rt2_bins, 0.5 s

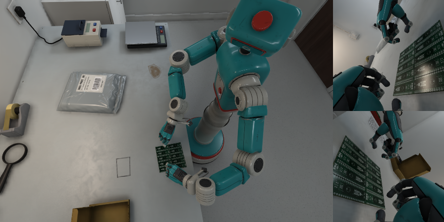R 353 215 23, 24 24 -94, 44 84 33, 12, tips 11 16 72, 11 46 73, 4 29 49, -6 27 44, -14 26 40. L 345 330 24, 30 -16 -94, -66 68 -33, 12, tips 11 -16 72, 11 -46 73, 4 -29 49, -6 -26 44, -14 -26 40. Camera 399 421 687, -9 -47 -88, -99 11 4

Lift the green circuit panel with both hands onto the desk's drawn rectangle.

0 127 131 112 128 128 128 209 128 128 128 128 128 128 128 128 128 128 128 128 128 128 128 127 125 113 128 128 128 208 128 128 128 128 128 128 128 128 128 128 128 128 128 128 128
